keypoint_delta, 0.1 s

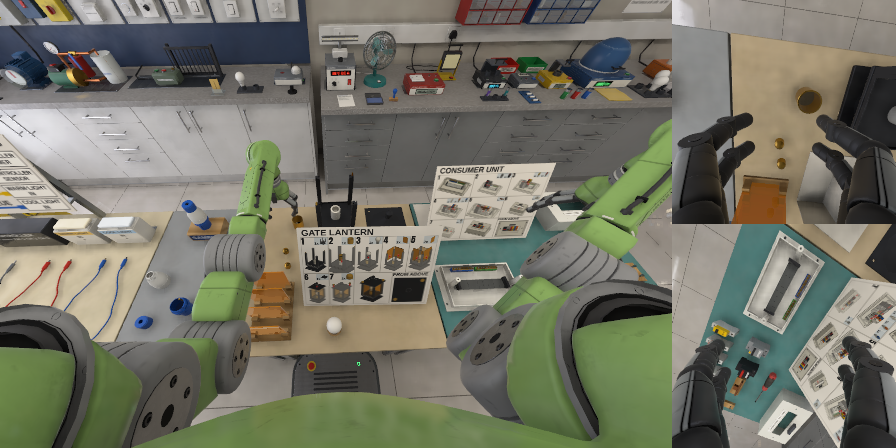R 587 485 321, 0 100 0, -55 0 84, 126, tips 18 -74 147, 18 74 147, -18 74 147, -18 -74 147. L -203 664 501, 0 100 -1, 99 0 14, 70, tips 18 43 147, 18 -43 146, -18 -43 146, -18 43 146. Base. Head -2 56. Camera 800, 0 83 56, 100 0 0

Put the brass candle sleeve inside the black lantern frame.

R500500500i500500500m500500500r500500500 L528537508495500503505500500t500500500i500500500m500500500r500500500 B500500500
